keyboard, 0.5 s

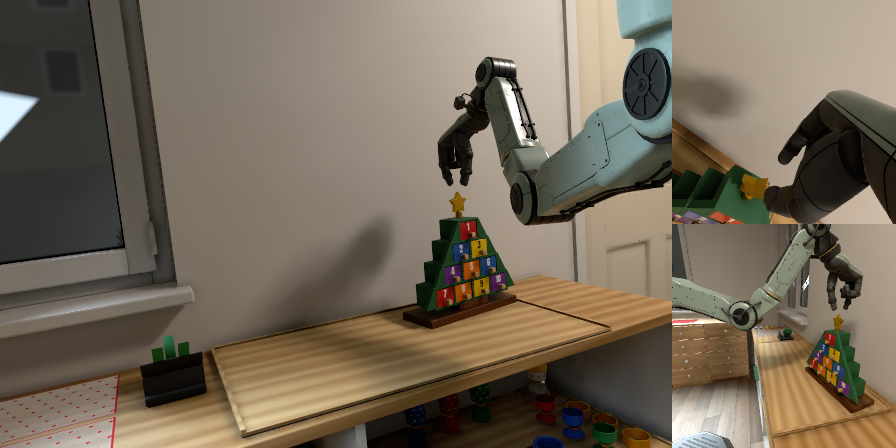R 301 38 1180, -2 100 4, -43 -4 90, 16, tips 19 31 149, 20 81 151, 7 52 89, -13 48 79. Base. Camera 391, -1 10 99, 100 10 0

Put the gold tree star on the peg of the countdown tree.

> r19
